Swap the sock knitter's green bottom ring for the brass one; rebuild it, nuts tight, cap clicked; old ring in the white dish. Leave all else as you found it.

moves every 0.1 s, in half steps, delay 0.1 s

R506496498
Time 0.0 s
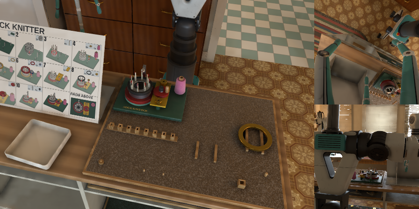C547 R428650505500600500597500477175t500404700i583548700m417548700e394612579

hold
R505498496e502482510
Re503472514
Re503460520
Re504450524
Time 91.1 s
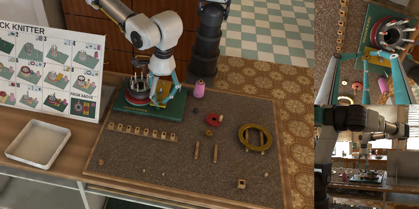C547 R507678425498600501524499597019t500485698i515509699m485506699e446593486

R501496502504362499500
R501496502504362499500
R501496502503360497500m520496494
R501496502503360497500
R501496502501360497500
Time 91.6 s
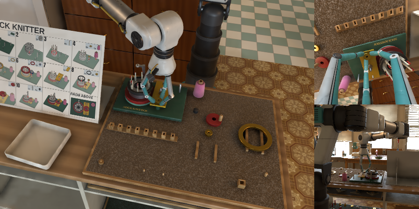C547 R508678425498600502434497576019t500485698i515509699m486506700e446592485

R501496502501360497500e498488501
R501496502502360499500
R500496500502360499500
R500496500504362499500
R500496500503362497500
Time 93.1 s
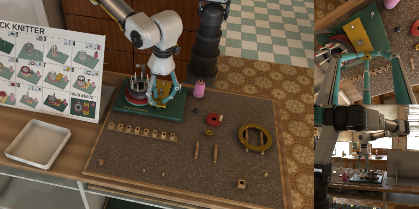C547 R507678425498600502541503409019t500485698i516508699m487508700e446588485

Ri482492494m519495493
R505496502500502500500t500507498i486494496m514496495
R505496502500510500500t500502500i495498499m505499499
R505496502498522501500t500499500i501500500m500501500
R505494502498546501500t500499500i501501500m499501500
R504494501498570501500t500499500i502501500m499501500
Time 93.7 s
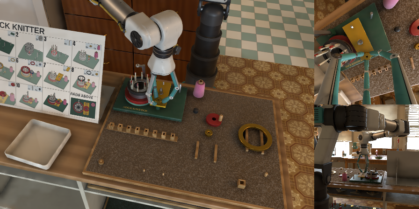C547 R507678425498600502534502406022t500483699i517508699m485508700e446588485

R504492501498602501500t500498500i502502500m499501500
R503492501497626503500i501501499m499500499e497500503
R503492501497640503500t500499499e497500503
R503494501497644503500t500501500e497502503
R503496501496646501500t500501500i500500501
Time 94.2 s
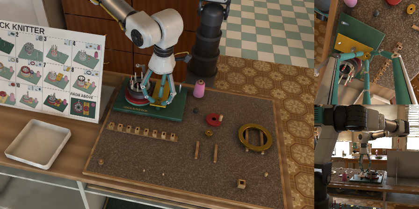C547 R507677425498600502452500412026t500481698i518510698m483509699e446588485

R503498501497646503500t500499500m498501500
R503498501497646503500
R503498501497648503500t500499500e497502503
R502498499497648503500t500499501
R502498499497648503500t500499501i500501500
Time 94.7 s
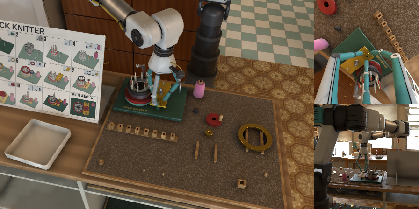C547 R507677425498600502400498504028t500480699i518510700m481510699e446590485

R503498501497646503500
R503498501495646504500t500499500
R501498502495646504500
R501498502497646503500
R501498502497648503500e499506503
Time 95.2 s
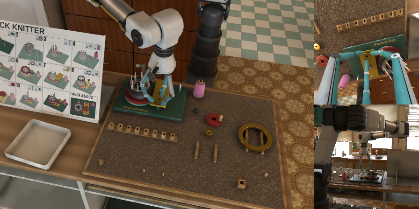C547 R507677425498600502450497587030t500479699i518511700m481510699e446591485

R503498501497648503500
R503498501497648503500
R503498501497646503500
R501498502497646503500
R501498502497646503500e496506506
